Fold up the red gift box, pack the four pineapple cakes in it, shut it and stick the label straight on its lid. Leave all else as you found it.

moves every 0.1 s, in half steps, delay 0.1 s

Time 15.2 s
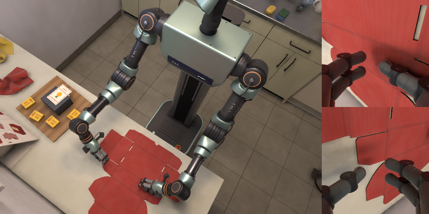C564 R446792317538579451572442462025t500478646i512520647m488520647e471740408 L501801285432572514558565451017t500514643i512480647m488479647e583743342

Lt500536506
Lt500537506
R501510498 Lt500537506
R506532500500502500500 Lt500538505
R512548502
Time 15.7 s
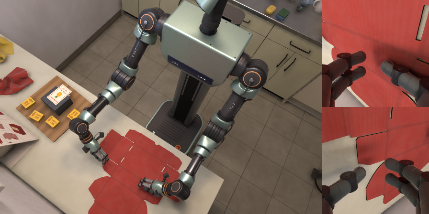C564 R446792317538579451572442462025t500478646i512520647m488520647e471740408 L500801285432572514558565451019t500516643i512480647m488479647e582743342

R510544501 Lt500538505
R505528497
R507514492 Lt500538504
R510506488
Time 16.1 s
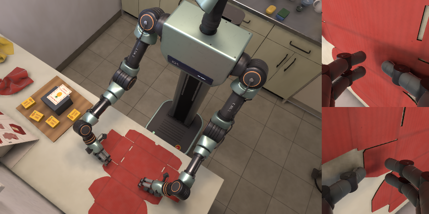C564 R448800317537579451572442462025t500479645i512520647m488520647e473740408 L500801285432572514558565451020t500517643i512480647m488479647e582743342

R514504488 Lt500539504
R512500487
R510492488t500498501
R509482490
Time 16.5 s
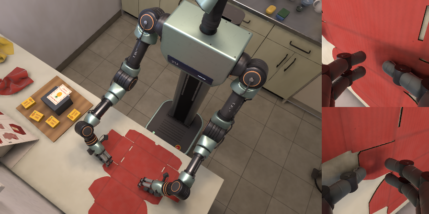C564 R450800316537579451572442462025t500478645i512520647m488520647e474741407 L500800285432572513558565451022t500518643i512480647m488479647e582743342

R507476490
R510472488t500504499
R515470486t500505499
R520466481t500507498
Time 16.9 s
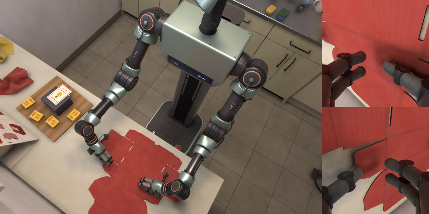C564 R451796315537579451572443461030t500474647i512520647m488520647e475741407 L500800285432572513558565451022t500519643i512480647m488479647e582743342

R528468477t500508498 Lt500537504
R535472473t500509498
R541482469t500509498
R546494466t500508498
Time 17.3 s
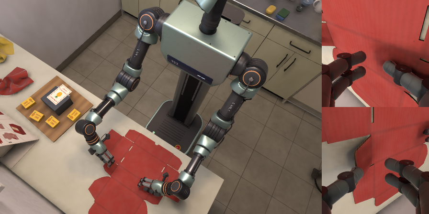C564 R454788313536580451573443461028t500476646i512520647m488520647e478742406 L500800285432572513558564450023t500519643i512480647m488479647e582743342

R546512466 Lt500535505
R545524468t500497502
R543532469t500492504
R540538472t500487506
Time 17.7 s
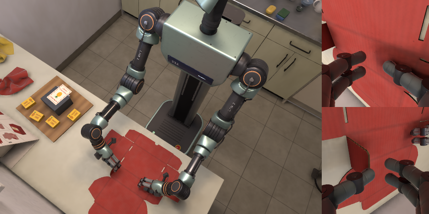C564 R463786307537579450572442462011t500492640i512520647m488520647e483742402 L500800285431572513558565451022t500519643i512480647m488479647e582743342

R537542476t500482508
R535538475t500484506
R526532477t500489503
R520530481
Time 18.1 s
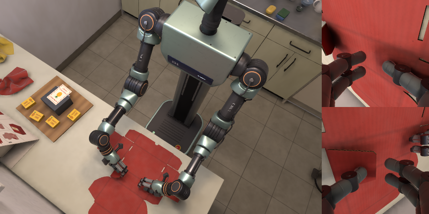C564 R471793302537579451572442462026t500478646i512520647m488520647e488741399 L500800285432572514558565451022t500518644i512480647m488479647e582743342

R510518488
Rt500500499
Rt500501499
Rt500502499
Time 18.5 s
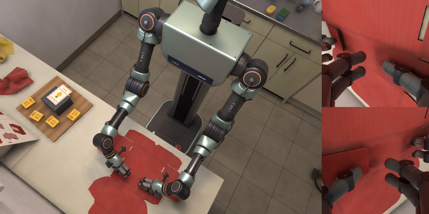C564 R474797300537579451572442462031t500473647i512520647m488520647e489740397 L500800285432572513558565451022t500518644i512480647m488479647e582743342

R498496501t500503499 L503528503
R494468513501500498500t500503499 L498512506
R495444522504500495500t500503499 L495492509t500536504
R510440522508502486500 L496468507
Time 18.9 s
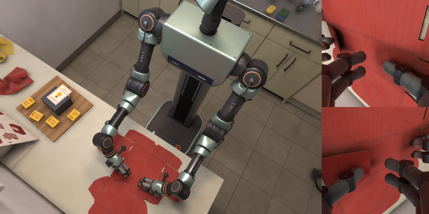C564 R474794301537579451572442462028t500476646i512520647m488520647e490741399 L500800285432572514558565451024t500520645i512480647m488479647e582744342

R528454517513504477500t500502500 L509460497501500498500
R543472509517506472500 L541470477499500496500t500517500
R555484504518506470500 L569484458500500494500t500501500
R562492502516506467500 L580490449499500491500t500478499
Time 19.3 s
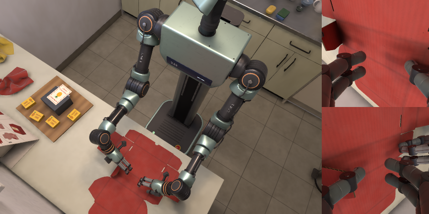C564 R478785305547577456562436454026t500478646i512520647m488520647e490742400 L502793284434573514560564451055t500552648i512479647m488479647e584745343

R567506500512506468500 L580494449499502491500t500472498
R571530494504504472500 L576494450499502491500t500476497
R566550491496502480500 L566494455499500491500t500487498
R544562493 L540496472t500494499
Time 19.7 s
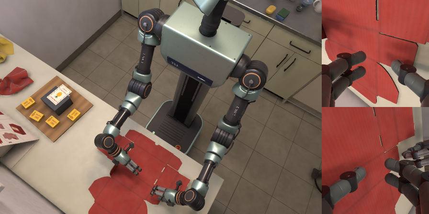C564 R492787304561569460545429447025t500478646i512520647m488520647e493741398 L518792273438577514563560450031t500527647i512479647m488479647e593742335

R519564500497500497500 L514498494
R505556506
R497544510
R496540511
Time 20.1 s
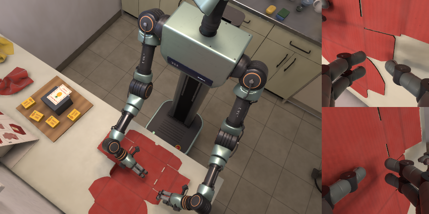C564 R498799303565564459542425448025t500478646i512520647m488520647e494741397 L523792270440579514565558450025t500522646i512479647m488479647e595741333

R498542512t500494502
R501534509t500488504
R501534509t500485505
Rt500481505
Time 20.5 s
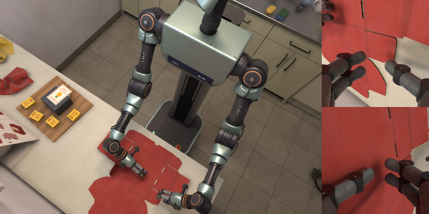C564 R497802304563566458543426448013t500490642i512520647m488520647e492740396 L524791271440579513565558450025t500522646i512479647m488479647e595741333

Rt500478506
R502530507498500493500t500475506
Rt500472507
Rt500470507 L497504495
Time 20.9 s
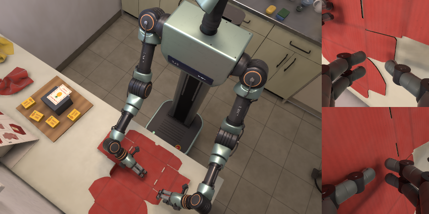C564 R497802304563566459543427448013t500491641i512520647m488520647e493740396 L523792270440579513565558450025t500522646i512479647m488479647e595741332

Rt500468507 L496506493
Rt500465506
R501532509t500463506
Rt500461506 L497502497
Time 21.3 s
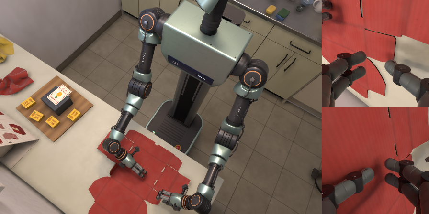C564 R497802304563565458542426448014t500489642i512520647m488520647e492740396 L523792270440579513565558450025t500522646i512479647m488479647e594741332

Rt500460506
Rt500458506 L497508497
Rt500457505 L494530498
R501536511t500456505 L492550498
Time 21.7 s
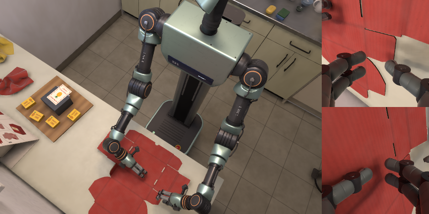C564 R498801303564564458542425449016t500487642i512520647m488520647e492740396 L523792270440579513565558450025t500522646i512479647m488479647e594740332

Rt500456505 L492548498
Rt500456505 L492530498
Rt500455505 L489514501
L486506504
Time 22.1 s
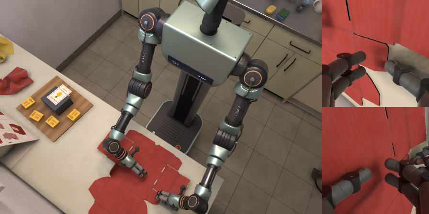C564 R498801303564564458542425449017t500486642i512520647m488520647e492740396 L522800270440579513564558450025t500521646i512479647m488479647e592740331

L485506508
L485502508t500502500
L485494508
L486484506
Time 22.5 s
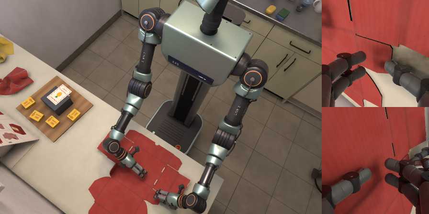C564 R498801303564564457542425449017t500486642i512520647m488520647e492740396 L521800271440579513565557450026t500522645i512479647m488479647e591740332

L488478505
L486474506t500495499
L481470509t500493499
L476468511t500491499
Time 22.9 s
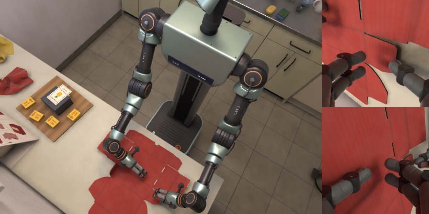C564 R498801303564564458542425449018t500486642i512520647m488520647e492740396 L519796272440579512565557450031t500528646i512479647m488479647e591741334

L468468517t500490498
L460472521t500488498
L454480526503502503500t500488497
L449494530t500488498
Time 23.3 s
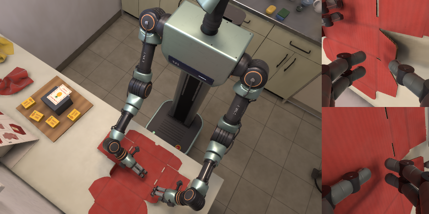C564 R498801303564564457542425449018t500486642i512520647m488520647e492740396 L516788274441580512566556450029t500526646i512479647m488479647e589742335

L448512532
L453522530t500502502
L457530525t500508504
L459536523t500513505
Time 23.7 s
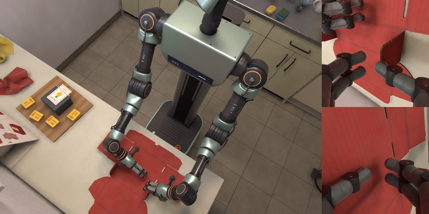C564 R498801303564564457541424449018t500485642i512520647m488520647e492740396 L507787280440579513564557449010t500507641i512479647m488479647e584742339

L462542522t500517506
L464544521t500521507
L466534517t500512503
L474532511t500508502
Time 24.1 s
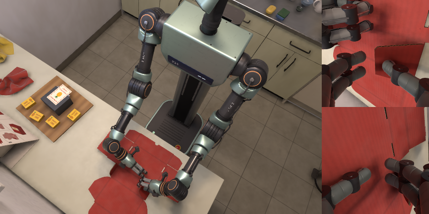C564 R498801303564564457542425449018t500485642i512520647m488520647e492740396 L499793285440579514564558450024t500520646i512479647m488479647e578742342

L484520504
Lt500502500
L499506498t500500499
L499506498t500499499
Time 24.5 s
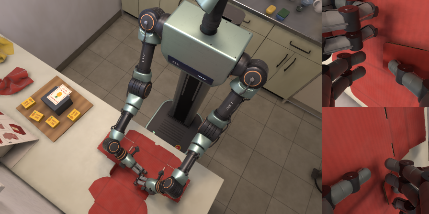C564 R498801303564564457542425449018t500485642i512520647m488520647e492740396 L496797287440579513564558450030t500527647i512479647m488479647e576741343

L501498498t500498499
L513472500502500499500t500498500
L526446504504500499500t500498500
L541438515508492500500t500498500
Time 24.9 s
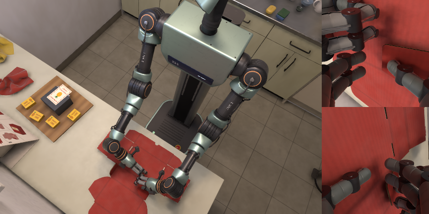C564 R498801303564564457541425449018t500485642i512520647m488520647e492740396 L497795287440579514565558450028t500525646i512479647m488479647e577742343

L549444530515484500500t500498500
L558458543520476502500
L562466550522472503500
L562476559524470503500
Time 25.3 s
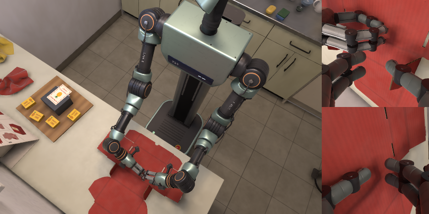C564 R498801303564564457541425449018t500485642i512520647m488520647e492740396 L507783293438577514569562462026t500522646i512479647m488479647e586748350

L555484565525470501500
L548496575525470501500
L541506584525472501500
L536514595527472502500
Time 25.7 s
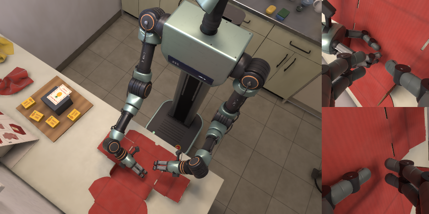C564 R498801303564564457542425449018t500485642i512520647m488520647e492740396 L520779307434574512573567488026t500522646i512479647m488479647e600754364

L531522597527474502500
L528530599525474499500
L524538587523478501500
L514558558515486500500
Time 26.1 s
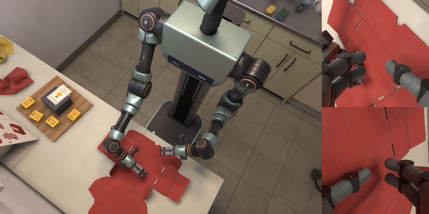C564 R498801303564564457542424449018t500485642i512520647m488520647e492740396 L527782328431572511573567515026t500522646i512479647m488479647e609754387

L507570533508492500500
L501550511504496499500
hold
L497504495
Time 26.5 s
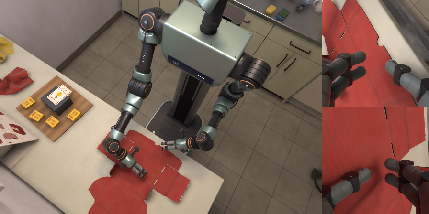C564 R498801303564564457542424449018t500485642i512520647m488520647e492740396 L530793337430570511571566525026t500522646i512479647m488479647e612751398

hold
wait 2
L495502494
hold
L495502494
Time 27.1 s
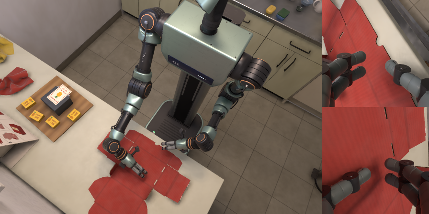C564 R498801303564564457542424449018t500485642i512520647m488520647e492740396 L530794337430571511571566525026t500522646i512479647m488479647e611751397

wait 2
L497506495
L497522495
L499540496
L497540495
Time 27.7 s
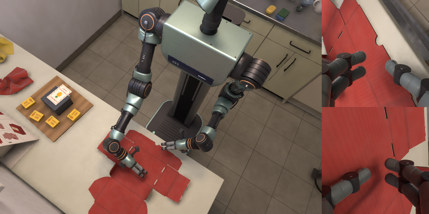C564 R498801303564564457542424449018t500485642i512520647m488520647e492740396 L530795337430571511571566525026t500522646i512479647m488479647e611752397

L495526494
L492512491
L489506488t500501500
L488504486
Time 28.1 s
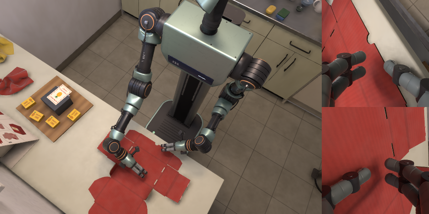C564 R498801303564564457542424449018t500485642i512520647m488520647e492740396 L530800336430571511571566525023t500520645i512479647m488479647e612752396

L488504486
Lt500502501
Lt500502501
Lt500502501
